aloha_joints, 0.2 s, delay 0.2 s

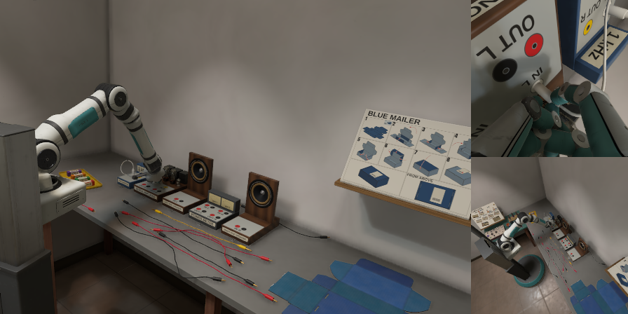R joints 10 57 92 115 31 -111, 788 -7 70, 70 35 -62, 71 -23 66, 22, tips 0 23 111, 11 1 143, -16 -17 83, -4 10 142, -16 -5 147. Torso joints 704. Base. Camera -771 -934 787, 91 29 -30, 33 -94 9
[0.172, 0.992, 1.603, 1.999, 0.542, -1.935, 0.14, 0.000, 0.023, 0.111, 0.011, 0.001, 0.143, -0.016, -0.017, 0.083, -0.004, 0.010, 0.142, -0.016, -0.005, 0.147, 0.704, 0.000, 0.000, 0.000]

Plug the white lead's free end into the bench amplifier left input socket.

[0.165, 0.974, 1.602, 1.963, 0.520, -1.889, 0.12, 0.000, 0.028, 0.100, -0.004, 0.001, 0.134, -0.012, -0.017, 0.093, 0.001, -0.003, 0.134, -0.016, -0.005, 0.147, 0.704, 0.000, 0.000, 0.000]
